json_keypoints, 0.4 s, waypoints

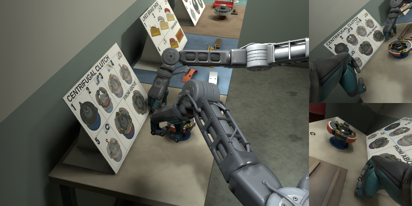R 662 -126 -1, 0 0 -100, 20 98 0, 10, tips 18 29 106, 17 65 108, 7 44 74, -10 40 66. L 520 227 160, 0 1 -100, -95 30 0, 7, tips 17 -31 107, 18 -63 108, 6 -43 74, -10 -40 66. Base. Camera 290 990 802, 28 -79 -55, -94 -34 1
{"right": {"points": [663.0, -126.6, 118.7, 659.4, -140.7, -1.3, 665.4, -111.4, -1.2], "thumb": [17.6, 29.4, 106.3], "index": [17.4, 64.8, 108.2], "middle": [6.7, 43.8, 73.6], "ring": [-10.2, 39.8, 65.7]}, "left": {"points": [520.6, 226.4, 279.8, 507.2, 231.3, 159.8, 533.5, 223.1, 159.7], "thumb": [17.3, -30.8, 106.6], "index": [18.0, -63.3, 107.5], "middle": [6.0, -43.4, 74.0], "ring": [-9.8, -40.2, 65.6]}, "base": [0.0, 0.0, 0.000]}

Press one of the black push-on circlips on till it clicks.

{"right": {"points": [662.6, -126.5, 113.5, 658.9, -140.6, -6.6, 665.0, -111.0, -6.5], "thumb": [17.7, 28.7, 106.2], "index": [17.3, 64.6, 108.2], "middle": [6.6, 43.9, 73.7], "ring": [-10.2, 39.8, 65.8]}, "left": {"index": [17.9, -63.7, 107.4], "middle": [5.8, -43.7, 73.6], "ring": [-9.8, -40.4, 65.5]}}
